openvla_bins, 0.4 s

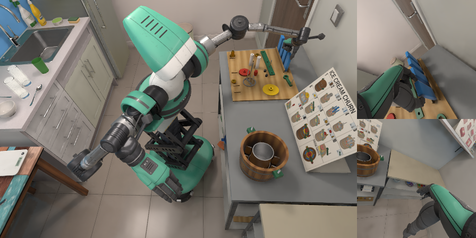R -46 193 661, 13 59 80, 82 39 -42, 96, tips 15 -12 123, 21 106 124, 4 106 125, -13 107 122, -28 104 102. L 686 -398 1283, 12 58 80, -7 81 -58, 30, tips 15 -16 124, 15 -78 125, 6 -43 74, -10 -40 66, -21 -39 60. Base. Camera 1004, -13 -59 -80

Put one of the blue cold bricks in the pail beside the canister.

128 128 128 128 128 128 255 128 128 128 128 128 128 128 128 128 128 128 128 128 128 128 128 128 128 128 128 128 57 128 125 128 128 132 128 128 128 128 128 128 128 128 128 128 128 128 128
